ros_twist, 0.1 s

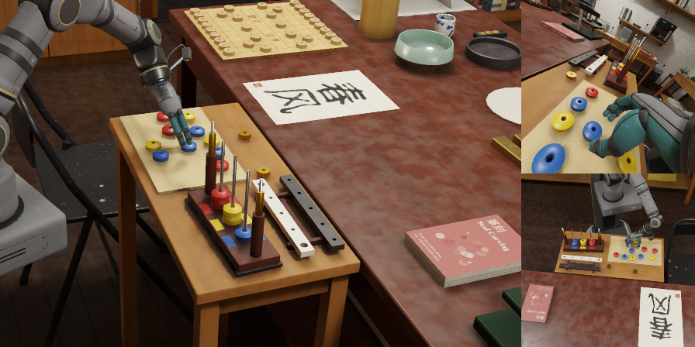R 516 3 46, 28 -16 -95, -49 -87 0, 44, tips 13 11 104, 20 67 105, 6 68 105. Base. Camera -472 -1236 944, 60 60 -53, 74 -67 6

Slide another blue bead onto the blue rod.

twist: {linear: {x: 0.020, y: -0.020, z: -0.055}, angular: {x: 0.00, y: 0.00, z: 0.00}}
gripper: {position: 0.044}
thumb: {thumb_x: 0.000, thumb_y: 0.000, thumb_z: 0.000}
index: {index_x: 0.000, index_y: 0.000, index_z: 0.000}
middle: {middle_x: 0.000, middle_y: 0.000, middle_z: 0.000}
cmd_vel: {linear: {x: 0.000, y: 0.000}, angular: {z: 0.00}}
